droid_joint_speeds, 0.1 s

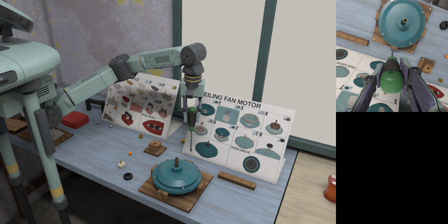R joints 27 110 79 69 74 107 63, 486 -526 1037, 0 0 -100, -31 95 0, 31. Torso joints 620. Base. Camera -385 -944 1569, 76 46 -47, 51 -86 -2

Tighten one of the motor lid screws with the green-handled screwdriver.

[0.08, 0.10, 0.16, -0.07, -0.13, -0.09, -1.92, 0.82, 0.000, 0.000, 0.000, 0.00]
